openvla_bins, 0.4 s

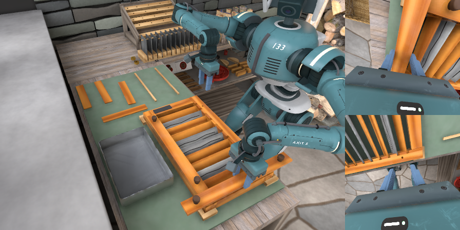R 139 -132 1023, 0 76 65, -46 -58 67, 42. L 221 203 758, 1 76 65, -47 -57 67, 41. Base. Camera 1544, 0 -76 -66

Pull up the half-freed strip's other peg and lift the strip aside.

128 128 128 128 128 128 98 128 139 137 128 128 128 73 128 128 128
